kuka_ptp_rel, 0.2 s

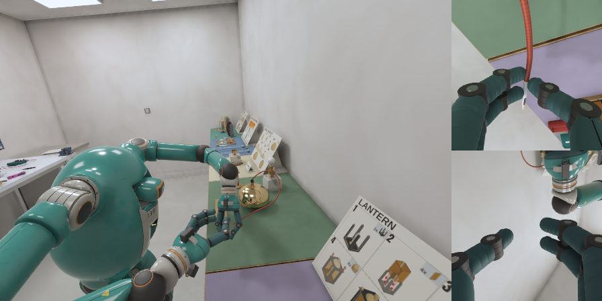R joints -9 80 12 122 -8 28 -3, 421 -263 298, 57 82 -1, -82 57 1, 28, tips 0 -23 146, 12 22 147, -12 22 147. L joints 85 27 -67 85 -87 68 48, 442 -114 116, -11 -46 -88, 93 -35 7, 2, tips 0 9 145, 12 -9 149, -12 -10 147. Torso joints 473. Base. Camera 453 -738 643, 1 95 -30, 99 -5 -10

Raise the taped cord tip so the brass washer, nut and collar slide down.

R: GRIP(28.2)
L: PTP_REL {A1 0.35, A2 -1.69, A3 -3.09, A4 -0.42, A5 -1.37, A6 2.34, A7 -4.10}
L: GRIP(0.0)
